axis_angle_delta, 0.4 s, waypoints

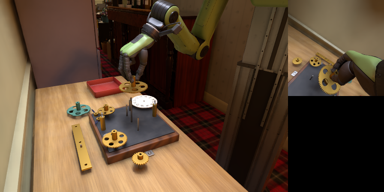R 461 -238 203, 5 -1 -100, 95 -31 5, 5, tips 15 36 124, 25 56 125, 5 56 125, -11 43 56. Base. Camera 828 224 430, -60 -67 -44, -75 66 1

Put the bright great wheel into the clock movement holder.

position: -0.1 0.0 0.1; rotation: -0.63 0.60 -0.49 0.4; gripper: 0.0; thumb: 0.2 1.6 -0.6; index: -0.3 -1.1 -0.4; middle: 0.0 -0.6 -0.3; ring: 0.0 0.0 0.0
base: 0.0 0.0 6.8
